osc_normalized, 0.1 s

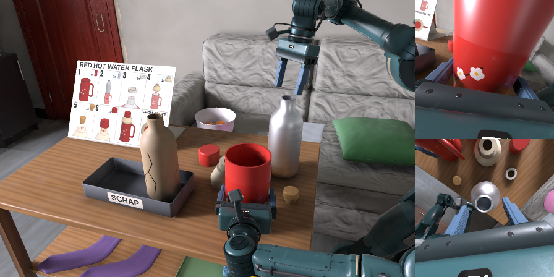R 386 -247 278, 18 9 -98, 47 -88 0, 69. L 524 -31 90, -18 -98 -6, -98 18 -1, 105. Base. Camera 620 603 596, -1 -88 -48, -100 3 -4

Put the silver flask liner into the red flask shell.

[0.005, 0.002, -0.078, 0.000, 0.000, 0.000, -0.26, 0.000, 0.000, 0.000, 0.000, 0.000, 0.000, -0.73, 0.000, 0.000, 0.000]
